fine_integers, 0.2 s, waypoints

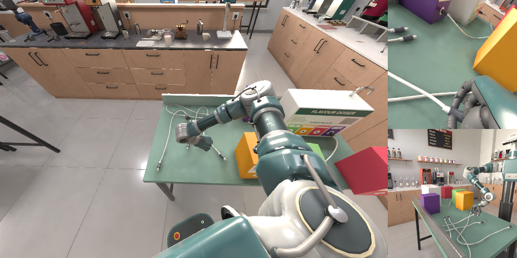R 451 -235 30, 16 -5 -99, -36 -93 -1, 2, tips 17 36 105, 19 60 107, 6 45 62, -10 43 56, -22 41 51. Base. Camera 123 -33 687, 56 -24 -80, -40 -92 0
45130,-23537,2967,30535,-5700,2641,185,1738,3561,10534,1912,5971,10688,634,4520,6230,-1006,4288,5594,-2173,4147,5099,0,0,0

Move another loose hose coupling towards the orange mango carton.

46403,-27235,5453,30782,-4642,2652,0,1890,4462,10099,2031,5072,10244,626,4484,6258,-1016,4314,5574,-2119,4109,5125,-3,-1,3
